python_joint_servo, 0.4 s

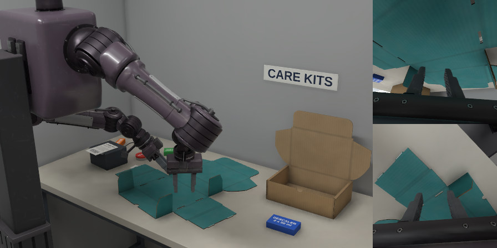R joints 32 49 -64 106 -66 -35 74, 374 -156 113, 8 15 -99, -80 60 2, 44. L joints 0 24 -30 93 -28 -36 30, 473 61 83, 45 -42 -79, 60 80 -8, 35. Torso joints 912. Base. Camera -514 -1256 832, 60 73 -33, 77 -64 -3
right.servo_j([0.562, 0.857, -1.114, 1.852, -1.144, -0.617, 1.285])
right.gripper.move(0.044)
left.servo_j([0.005, 0.419, -0.531, 1.621, -0.482, -0.624, 0.525])
left.gripper.move(0.035)
torso.move(0.912)
base.move(0.000, 0.000, 0.000)

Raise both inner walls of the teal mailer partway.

right.servo_j([0.418, 0.973, -1.015, 1.853, -0.860, -0.625, 1.374])
left.servo_j([-0.141, 0.514, -0.346, 1.733, -0.495, -0.709, 0.724])
left.gripper.move(0.096)
